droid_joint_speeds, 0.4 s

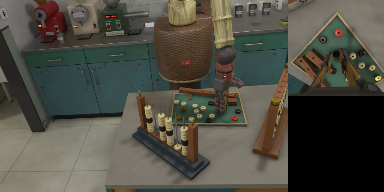R joints -15 39 33 89 0 19 152, 554 145 32, -1 0 -100, 69 -73 -1, 24. Torso joints 417. Base. Camera 1549 -78 781, -83 -12 -54, -6 99 -12

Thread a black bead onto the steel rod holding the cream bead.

[0.02, -0.10, -0.02, 0.06, 0.00, 0.07, -0.02, 0.86, 0.000, 0.000, 0.000, 0.000]
